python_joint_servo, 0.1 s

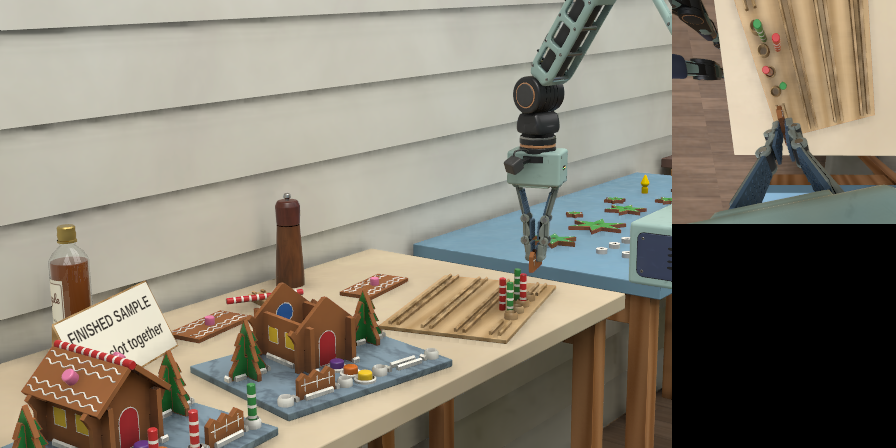R joints 44 45 16 103 -21 35 -118, 454 -260 87, 1 0 -100, 97 23 1, 6. Torso joints 449. Base. Camera -417 1389 549, 61 -76 -22, -78 -62 -3
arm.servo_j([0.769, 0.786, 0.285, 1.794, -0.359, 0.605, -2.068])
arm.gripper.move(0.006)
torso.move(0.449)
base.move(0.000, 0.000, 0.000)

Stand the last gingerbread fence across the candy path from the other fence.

arm.servo_j([0.717, 0.692, 0.295, 1.873, -0.328, 0.622, -1.979])
arm.gripper.move(0.004)
